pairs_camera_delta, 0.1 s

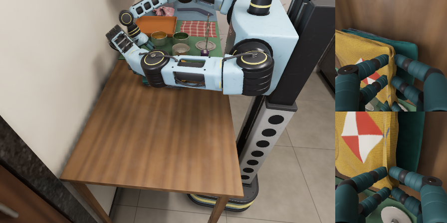R -92 -282 1065, 46 70 55, -88 30 36, 0, tips 17 -11 129, 19 4 126, -19 7 128, -19 -9 128. L -100 -195 983, 48 50 73, -88 25 40, 3, tips 19 10 128, 19 -9 129, -19 -10 129, -19 7 128. Base. Camera 658, -2 -69 -72

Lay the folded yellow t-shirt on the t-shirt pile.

R: position x=-1 y=+1 z=+1 rotation rx=+0.0 ry=-0.1 rz=+0.1 thumb thumb_x=+1 thumb_y=+22 thumb_z=-12 index index_x=+0 index_y=-27 index_z=-20 middle middle_x=+0 middle_y=-30 middle_z=-21 ring ring_x=+0 ring_y=+31 ring_z=-22 | L: position x=-1 y=+1 z=+1 rotation rx=+0.0 ry=+0.0 rz=+0.1 grip=-3 thumb thumb_x=-1 thumb_y=-19 thumb_z=-11 index index_x=+0 index_y=+32 index_z=-22 middle middle_x=+0 middle_y=+34 middle_z=-24 ring ring_x=+0 ring_y=-29 ring_z=-21 | base forward=+0 left=+0 turn_left=+0.0
